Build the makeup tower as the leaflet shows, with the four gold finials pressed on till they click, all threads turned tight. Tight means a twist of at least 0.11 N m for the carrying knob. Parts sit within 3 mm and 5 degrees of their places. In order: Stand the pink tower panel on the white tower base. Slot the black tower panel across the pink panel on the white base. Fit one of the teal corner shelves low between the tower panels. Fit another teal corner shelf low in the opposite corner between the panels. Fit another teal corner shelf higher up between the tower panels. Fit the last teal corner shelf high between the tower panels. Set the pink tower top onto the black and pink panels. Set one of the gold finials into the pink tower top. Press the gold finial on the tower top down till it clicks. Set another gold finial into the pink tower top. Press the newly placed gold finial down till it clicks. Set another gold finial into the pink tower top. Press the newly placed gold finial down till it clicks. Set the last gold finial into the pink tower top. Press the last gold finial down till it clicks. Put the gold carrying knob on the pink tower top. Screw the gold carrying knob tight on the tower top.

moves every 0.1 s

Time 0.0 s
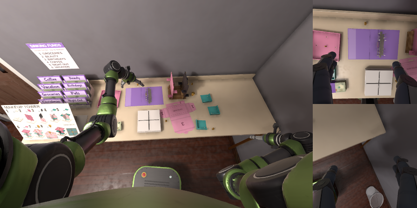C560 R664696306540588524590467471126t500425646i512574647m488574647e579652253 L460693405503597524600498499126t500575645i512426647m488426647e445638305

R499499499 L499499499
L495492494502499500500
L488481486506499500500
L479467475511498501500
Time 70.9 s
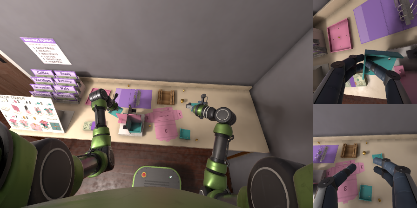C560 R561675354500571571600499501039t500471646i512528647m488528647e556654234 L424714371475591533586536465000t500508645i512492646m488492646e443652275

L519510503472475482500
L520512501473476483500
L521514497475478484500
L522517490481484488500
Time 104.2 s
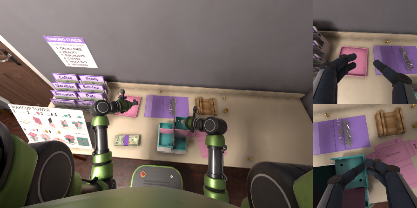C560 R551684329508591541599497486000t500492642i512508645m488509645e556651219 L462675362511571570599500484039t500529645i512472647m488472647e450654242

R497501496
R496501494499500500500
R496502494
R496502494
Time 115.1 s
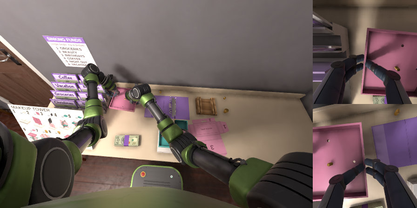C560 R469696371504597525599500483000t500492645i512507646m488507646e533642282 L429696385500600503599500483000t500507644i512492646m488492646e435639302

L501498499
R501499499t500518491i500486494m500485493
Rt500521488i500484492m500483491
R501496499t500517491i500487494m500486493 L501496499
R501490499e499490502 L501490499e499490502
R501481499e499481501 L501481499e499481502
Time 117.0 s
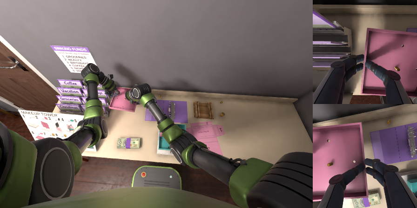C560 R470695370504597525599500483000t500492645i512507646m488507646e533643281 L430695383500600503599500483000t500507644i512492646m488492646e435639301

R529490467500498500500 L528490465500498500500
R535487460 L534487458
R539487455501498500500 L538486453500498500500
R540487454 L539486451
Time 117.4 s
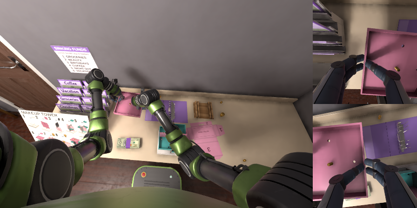C560 R481691358503597526599501485000t500492645i512507646m488507646e541649270 L440691370500600504599501485000t500507644i512492646m488492646e440647289

R540487454500498499500 L539487451500498499500
R540487455 L539486452500498499500
R541487455499498499500 L539486452
R541487455500498500500 L539486451499498500500
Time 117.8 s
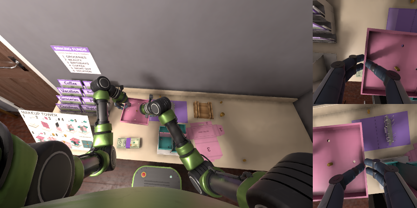C560 R494687343503597526599500487000t500492645i512507646m488507646e551654256 L453687355500600504599500487000t500507644i512492646m488492646e446652273

R541487454500498500500 L539487451499498500500
R540487454500498500500 L539487451
R540487454 L539487451500498499500
R540487455499498499500 L539487452500498499500
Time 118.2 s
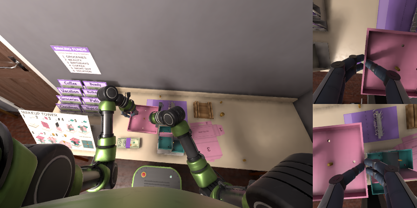C560 R507683328502596526599501489000t500492645i512507646m488507646e560655241 L466683339500600504599501489000t500507644i512492646m488492646e448655259

R539487456499498499500 L538487453500498499500
R536488458 L536487455499498500500
R531490463500498500500 L530489461
R525492470 L524491468
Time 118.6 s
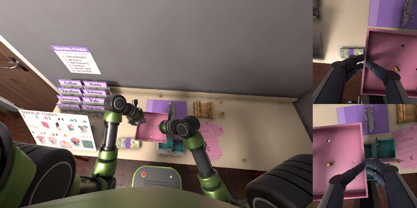C560 R518679315502597526600500492000t500492645i512507646m488507646e567653226 L477679325499600503600501491000t500507644i512492646m488492646e447655247

R516495481 L515495479500499499500
R508497490 L508497489
hold
hold
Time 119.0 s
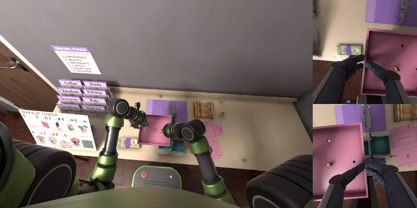C560 R521678312502597526600500492000t500492645i512507646m488507646e568651220 L480678322500600504600500492000t500507644i512492646m488492646e446654243

hold
hold
hold
hold
hold
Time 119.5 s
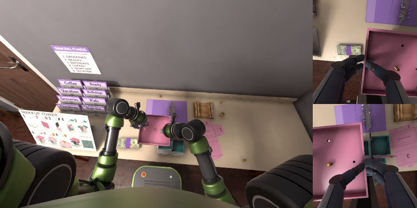C560 R521678312502597526600500492000t500492645i512507646m488507646e568651220 L480678322500600503600500492000t500507644i512492646m488492646e446654243

L499500499
R499500499
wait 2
R500500499
hold
Lt500478488i500519490m500520490
R502499499 L502499499
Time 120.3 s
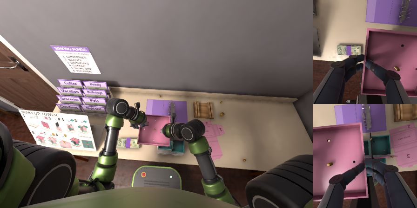C560 R521679312502597526600500492000t500492645i512507646m488507646e568651220 L480678322500600503600500492000t500507644i512492646m488492646e446654242

R514500498 L513500498
R528500497 L527501497
R540501496500500499500 L540502496
R547501495 L547502496
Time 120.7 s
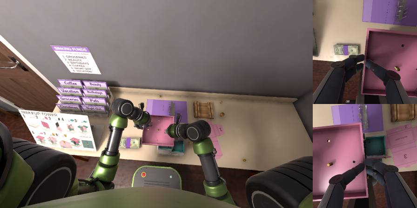C560 R528679312502597526600500492000t500492645i512507646m488507646e566650216 L487679321500600503600500492000t500507644i512492646m488493646e446654244

R550501495 L550502495
R549502495 L549502495
R540506496500500499500 L540506496
R529509497 L529510497500500498500
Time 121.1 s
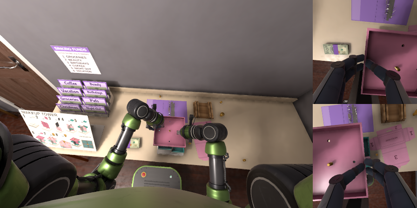C560 R544680310502596526600500492000t500492645i512507646m488507646e557649211 L502680320500600503600501492000t500507644i512492646m488493646e446655249

R516508498 L516509498
hold
hold
L501500499
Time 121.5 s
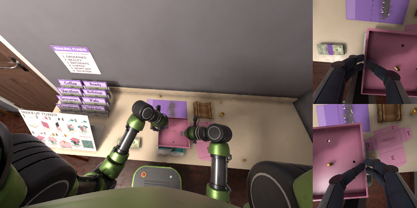C560 R548682310503597526600499492000t500492645i512507646m488507646e554649211 L507682319501600503600499492000t500507644i512492646m488492646e446655249

R500500499
hold
R500501499 L500500499
R500502499 L500502499
R500504499 L499504499
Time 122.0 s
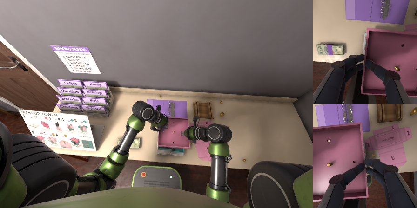C560 R548683310503597526600499492000t500492645i512507646m488507646e554649211 L507683319501600503600499492000t500507644i512492646m488492646e446655249

R500505499 L499505499
R500505499 L499505499501499500500
R500505499 L500505499
R500505499 L500505499
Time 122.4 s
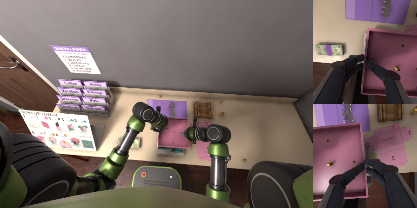C560 R548685310503597526600499492000t500492645i512507646m488507646e554648210 L507685319501600504600499493000t500507644i512492646m488492646e446655248

R500505499 L500505499
R500505499 L499505499500500500500
R500506499 L499506499
R500505499
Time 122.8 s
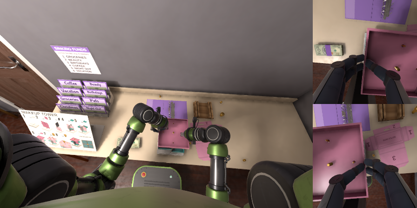C560 R548686310503596526600499492000t500492644i512507646m488507646e554648210 L507687319501600504600499493000t500507644i512492646m488492646e445655248

L499503499
R500499499 L500499499
hold
hold
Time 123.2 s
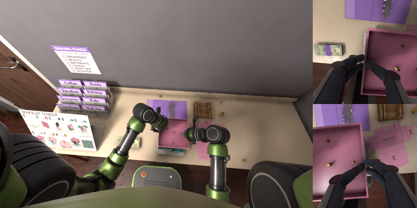C560 R548686310503597526600499492000t500492644i512507646m488507646e554648210 L507687319501600504600499493000t500507644i512492646m488492646e445655248

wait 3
Rt500515493i500487494m500486494 L499500499t500485493i500513494m500513494
R499500499t500504499i500497499m500497499 Lt500496499i500503499m500503499
Rt500499500i500501500m500501500 Lt500501500i500499500m500499500
Rt500498500i500502500m500502500 Lt500502500i500498500m500498500
Rt500497499i500503499m500503499 Lt500503500i500497500m500497500
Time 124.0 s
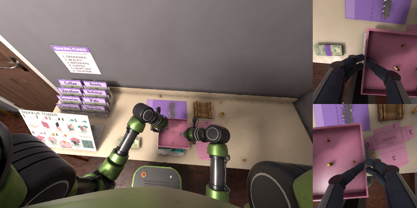C560 R548686310503596526600499492002t500490645i512509647m488509647e554648210 L507687320501600504600499493002t500509645i512490646m488490647e445655248

Rt500495500i500506500m500506500 Lt500505500i500495500m500495500
R500500499t500490500i500508500m500509500 Lt500510500i500492500m500492500
Rt500489501 Lt500511501i500494500
Rt500490501m500504500 Lt500511501i500496500
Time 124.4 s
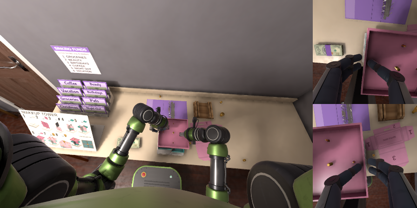C560 R548686310503597526600499492017t500482645i512516646m488516646e554648210 L507687319501600504600499493016t500517645i512484646m488484646e445655248

Rt500492501i500502500 Lt500508501
hold
Rt500497501
Lt500502501
Rt500500501 Lt500501501
Lt500500501
Rt500501500 Lt500499501
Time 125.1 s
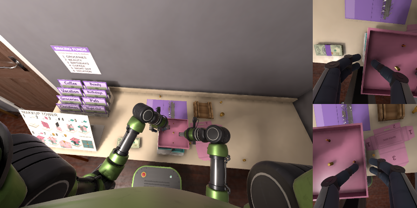C560 R548686310503596526600499492024t500477646i512518646m488518646e554648210 L507686320501600504600499493023t500522646i512482646m488482646e445655248

Rt500501500 L500500499
R500490498t500502500 L499491499t500498500
R501476496t500500501i500503500m500503500 L498478500t500501500i500497500m500498500
R508467510503498498500t500501500 L489468509505501500500t500500499
R517469531506497496500 L476467520512501500500m500498500
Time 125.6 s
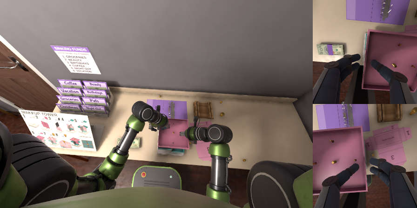C560 R549681310503596527600499493025t500478646i512519646m488519646e554649211 L506681320501600505600499493024t500522646i512481646m488481646e446655249

R527480551507495494500t500499499i500503500m500503500 L462473533518502499500t500502500i500496500m500496500
R533492561507494493500i500502500m500502500 L452480541522502498500t500501500i500498500m500497500
R536513549502493494500t500496500i500505500m500505500 L448485546524503498500t500504500i500495500m500495500
R536535525496493496500t500498500i500502500m500502500 L446488547525503498500t500502500i500498500m500498500
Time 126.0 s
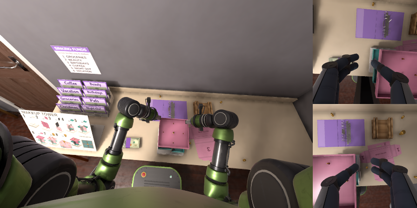C560 R559677327508594534600492499029t500477645i512522646m488522647e555654229 L492673333504596527599499490029t500524645i512477646m488477647e446654245

R531553496489493498500t500496500i500504500m500504500 L446488547526503499500t500504500i500496500m500496500
R525562474485494501500t500498500i500502500m500502500 L446488546526503498500t500502500i500498500m500498500
R517565461483494502500t500496500i500503500m500503500 L448488545525503498500t500503500i500497500m500497500
R511566458482493502500t500498500 L451490543524502498500
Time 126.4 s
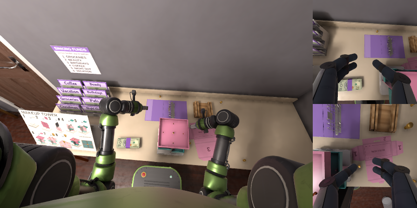C560 R568696323505598520599493508035t500473645i512526646m488526647e554654233 L475669349508585553599499486036t500527646i512474647m488474647e447654243

R496564464483488502500t500498500i500502500m500502500 L458491537520502499500t500502500i500498500m500498500
R481561473484481502500 L467493529516501499500
R475556484489481502500 L478495519511501499500
R481551492493486502500
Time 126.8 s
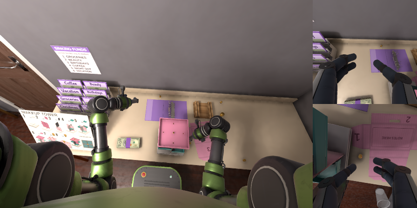C560 R564717313501600503597498526039t500471645i512527646m488527647e555654234 L463667361511572568599500484039t500529646i512472647m488472647e449654245

R490537496497493501500
R496521498 L499499499
hold
hold
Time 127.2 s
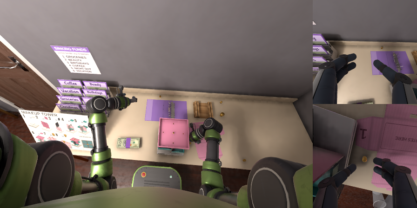C560 R562726312500600500595500531039t500471645i512528646m488528647e556654236 L462666362511571570599500483040t500529646i512472647m488472647e449654245

hold
hold
hold
R499512498t500501500i500499500m500499500
R499523497t500504499i500497499m500496499
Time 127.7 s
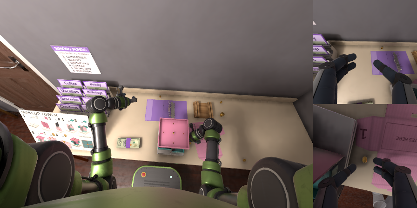C560 R562728312500600500595500531038t500472645i512527646m488527647e556654236 L462667362511571570599500484040t500529646i512472647m488472647e449654245

R499531497t500503500i500497500m500497500
R498531497i500498500
R497523499t500504499i500496499m500496499
Rt500509497i500492498m500492498
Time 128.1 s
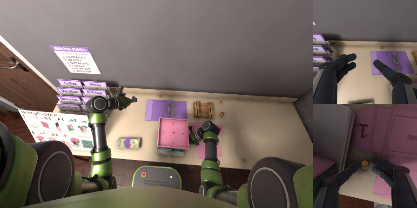C560 R561737311499600500595501532029t500478645i512524646m488523646e556655238 L462667362511571569599500484040t500529646i512472647m488472647e449654245

Rt500510497i500491498m500491498
Ri500493499
Rt500505499i500495499m500495499
Rt500504500i500496500m500495500
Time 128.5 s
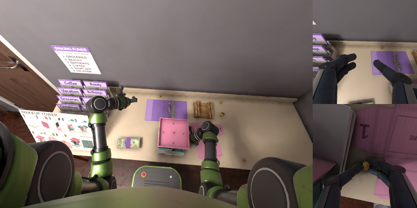C560 R561737311500600500595500531011t500487642i512515644m488515644e557655238 L462666362511571570599500484040t500529646i512472647m488472647e449654245

Rt500498503i500500502m500500502
Rt500498503i500500502m500500502
Rt500499503i500499502m500499502
Rt500502501i500497501m500496501
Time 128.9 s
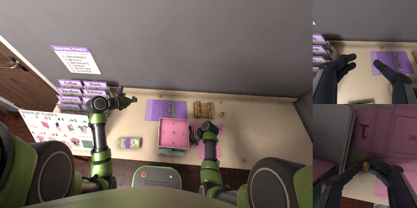C560 R561737311500600500595500531012t500486645i512515646m488514647e557655238 L462667362511571570599500484040t500529646i512472647m488472647e449654245

Rt500504500i500496500m500495500
Rt500505500i500495500m500494500
R500500499t500503500i500495500m500494500
Rt500502499i500499499m500498499
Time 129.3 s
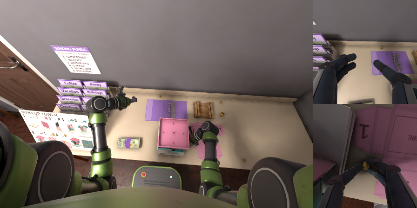C560 R561737312500600500595500531006t500488646i512511647m488510648e557655238 L462667362511571570599500484040t500529646i512472647m488472647e449654245

Rt500506497i500496498m500496497
Rt500510495i500494497m500493496
Rt500510495i500493497m500492496
Ri500493497m500492497
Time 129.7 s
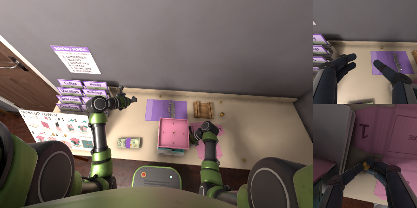C560 R561738311500600500595500531004t500490644i512511646m488510646e557655238 L462666362511571570599500484040t500529646i512472647m488472647e449654245

hold
Rt500508497i500492497
hold
hold
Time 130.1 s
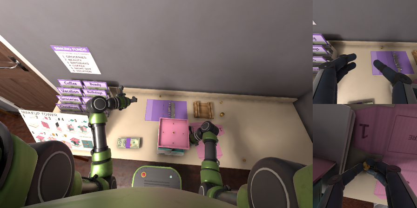C560 R561738311500600500595500531003t500490644i512511646m488510646e557655238 L462666362511571570599500484040t500529646i512472647m488472647e449654245

R500484500
R502468502501501500500
R507450509503507498500
R512440516505513496500
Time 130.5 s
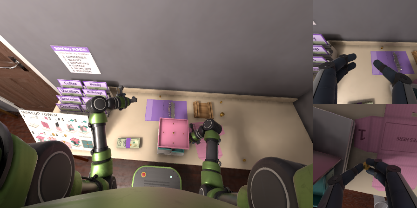C560 R562727313501600502596498528003t500490644i512511646m488509646e556654236 L462667362511571570599500484040t500529646i512472647m488472647e449654245

R517434523507518494500
R520431526509521493500
R522429526509524493500
R519428523509524495500
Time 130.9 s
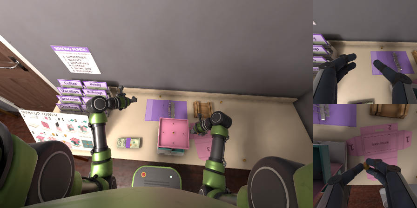C560 R569704322510599510599489503003t500490644i512511646m488509646e555654235 L462667362511571570599500484040t500529646i512472647m488472647e449654245

R501431516508521497500
R479436509506515499500
R455446502503508501500
R439455497500502503500
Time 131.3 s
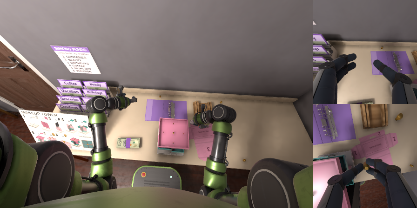C560 R562684325514598514598488486003t500490644i512511646m488509646e556654235 L462666362511571570599500484040t500529646i512472647m488472647e449654245

R430465495498498504500
R426473495495497505500
R427486496492496505500
R431499497489496504500
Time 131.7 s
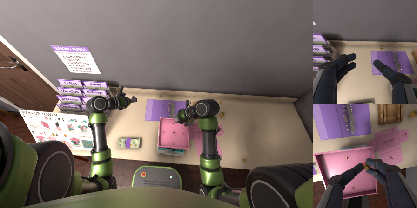C560 R538675324509599508599492490003t500490644i512511646m488509646e559655239 L462667362511571570599500484040t500529646i512472647m488472647e449654245

R448513498489497503500
R466522499492498502500
R484520499
hold
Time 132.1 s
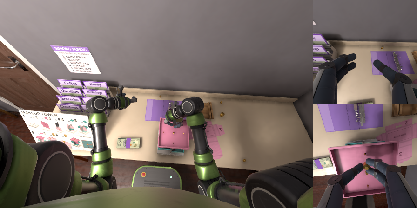C560 R527681324507600500599493493003t500490644i512511646m488509646e559655244 L462667361511571569599500484040t500529646i512472647m488472647e450654244

hold
hold
R500500499
hold
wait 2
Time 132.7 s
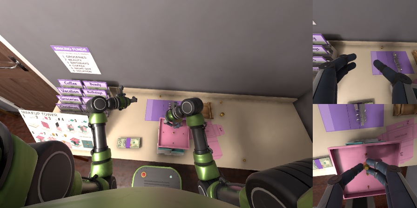C560 R527682324507600500600493493003t500490644i512511646m488509646e559655244 L462667362511571569599500484040t500529646i512472647m488472647e449654245

hold
R501501505500500501500
R502504511
R503506515500500502500
R503507513
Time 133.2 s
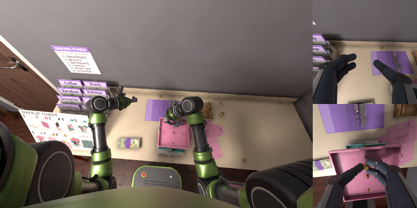C560 R527683327506600500600494493003t500490644i512511646m488509646e558655246 L462666362511571570599500484040t500529646i512472647m488472647e449654245

R502505509
R501503504
R500503500
R500503499
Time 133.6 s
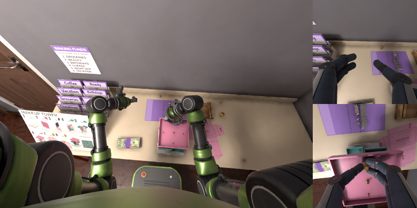C560 R528685329505600500600495493003t500490644i512511646m488509646e558655247 L462667361511571570599500484040t500529646i512472647m488472647e449654244

hold
hold
hold
hold
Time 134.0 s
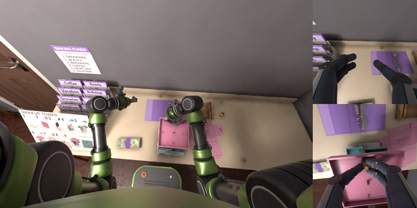C560 R528685329505600500600495493003t500490644i512511646m488509646e558655247 L462667362511571570599500484040t500529646i512472647m488472647e449654245

hold
R500502499t500517492i500485493m500486494
R500503499t500518491
Rt500506497i500495498m500495498
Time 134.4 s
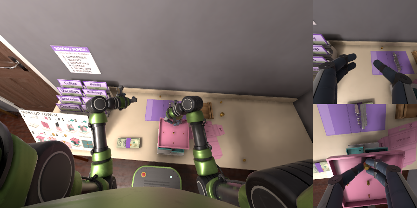C560 R528686329505600500600495493002t500491644i512510646m488509646e558655247 L462667362511571570599500484040t500529646i512472647m488472647e449654245

Rt500498500i500501500m500502500
R501500499t500497500i500503500m500503500
Rt500496500i500504500m500504500
Rt500496500i500505500m500505500
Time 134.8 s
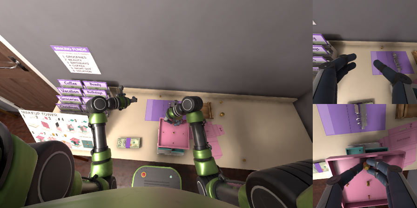C560 R528686329505600500600495493008t500487644i512513646m488511646e558655247 L462667362511571570599500484040t500529646i512472647m488472647e449654245

Rt500492500i500508500m500509500
Rt500493501i500506500
hold
Rm500502501
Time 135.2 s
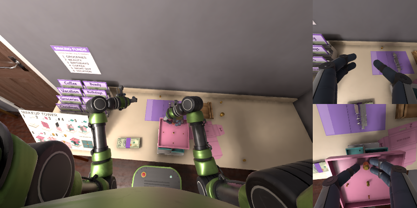C560 R528686329505600500600495493023t500480645i512520646m488520646e558655247 L462667362511571570599500484040t500529646i512472647m488472647e449654245

R500498499
R502489499500500503500
R505481498500500505500
R514482498
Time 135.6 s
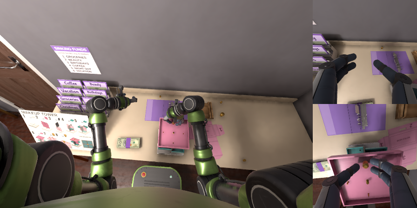C560 R528684329502600500600498493024t500479645i512520646m488520647e558655247 L462667362511571570599500484040t500529646i512472647m488472647e449654245

R520489497500500503500
R518496497
hold
R504499498
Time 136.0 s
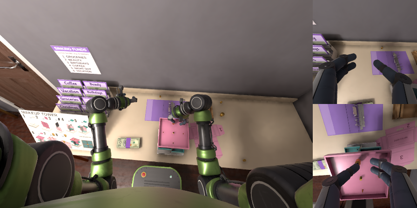C560 R533681329500600500600500493024t500479645i512520646m488520647e558655247 L462666362511571570599500484040t500529646i512472647m488472647e449654245

R501499499
hold
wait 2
R500501499
R500504500
